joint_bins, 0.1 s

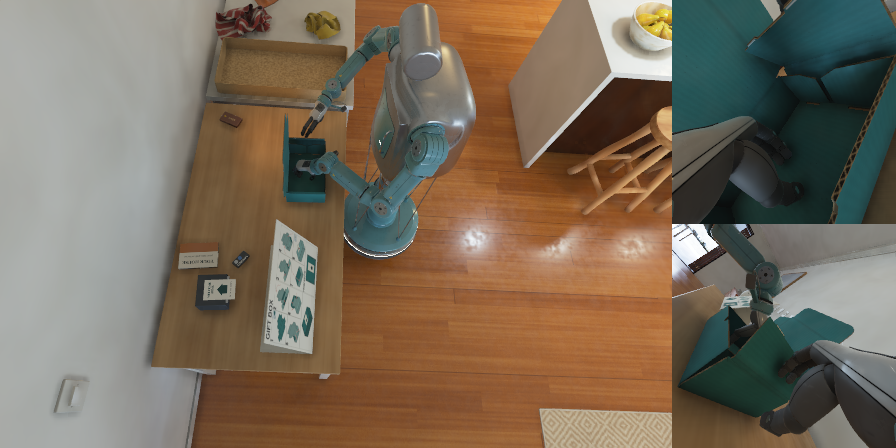R joints 6 52 -42 109 -51 6 78, 402 -150 96, 48 37 -80, 43 69 58, 54, tips 15 12 125, 23 80 126, 4 82 126. L joints 20 11 -46 93 8 -61 20, 431 21 17, -1 0 -100, -88 48 0, 36, tips 14 -20 124, 21 -70 125, 5 -71 125. Torso joints 374. Base. Camera 500 929 1544, -10 -40 -91, -99 12 6

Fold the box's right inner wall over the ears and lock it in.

123 109 140 115 134 151 98 144 128 128 128 128 128 128 128 128 128 128 128 128 128 128 128 128 54 128 128 128 128 128 128 128 128 128 128 128 128 128
